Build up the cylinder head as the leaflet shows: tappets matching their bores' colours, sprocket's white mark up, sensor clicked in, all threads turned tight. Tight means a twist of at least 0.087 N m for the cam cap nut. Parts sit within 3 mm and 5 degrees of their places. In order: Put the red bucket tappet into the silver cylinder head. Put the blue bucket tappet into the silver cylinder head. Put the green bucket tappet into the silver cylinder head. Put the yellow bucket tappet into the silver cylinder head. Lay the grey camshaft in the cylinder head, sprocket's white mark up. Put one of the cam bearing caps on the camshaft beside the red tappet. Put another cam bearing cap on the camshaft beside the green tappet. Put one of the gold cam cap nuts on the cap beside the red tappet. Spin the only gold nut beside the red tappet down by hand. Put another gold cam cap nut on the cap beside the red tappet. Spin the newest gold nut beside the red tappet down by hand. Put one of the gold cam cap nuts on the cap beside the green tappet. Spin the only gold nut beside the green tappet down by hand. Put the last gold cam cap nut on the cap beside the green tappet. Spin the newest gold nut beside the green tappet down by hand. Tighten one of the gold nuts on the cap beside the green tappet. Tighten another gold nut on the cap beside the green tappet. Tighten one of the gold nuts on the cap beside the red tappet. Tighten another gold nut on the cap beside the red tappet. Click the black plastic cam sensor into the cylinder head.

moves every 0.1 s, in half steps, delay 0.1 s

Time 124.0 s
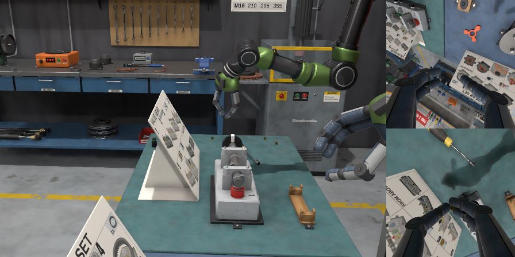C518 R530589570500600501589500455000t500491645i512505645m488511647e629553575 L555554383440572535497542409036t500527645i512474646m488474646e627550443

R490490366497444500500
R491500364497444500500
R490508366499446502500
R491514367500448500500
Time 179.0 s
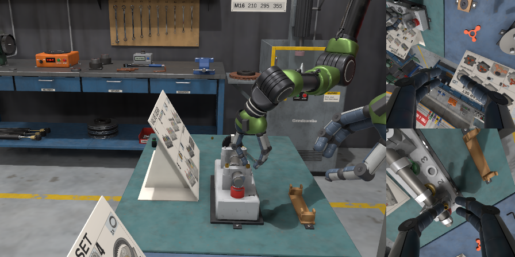C518 R543602493507600496586492449021t500479646i512517646m488517647e615544548 L555554383440572536497542409036t500527645i512474646m488474646e627550444

R512500491498548499500t500506499
R519500491498570499500
R526500499500556500500t500507498
R520500510501512498500
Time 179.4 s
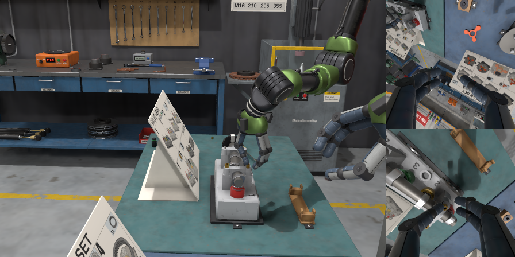C518 R544602492505600494569492428022t500478647i512517646m488517647e614543545 L555554384440572535497542409036t500527645i512474646m488474646e627550444

R500500517500456497500t500508498
R475500517498414499500
R465500504498392499500t500499500
R471500486499386502500t500496501
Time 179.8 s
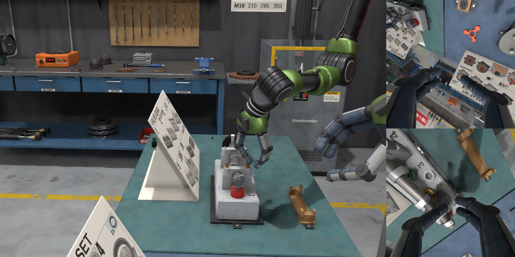C518 R543602494508600496585491448012t500488644i512517646m488517647e615544548 L555554383440572536497542409036t500527645i512474646m488474646e627550444

R488500469499384502500t500494502
R511500468499384502500t500496501
R534496481499386502500
R540496500497400500500t500499500
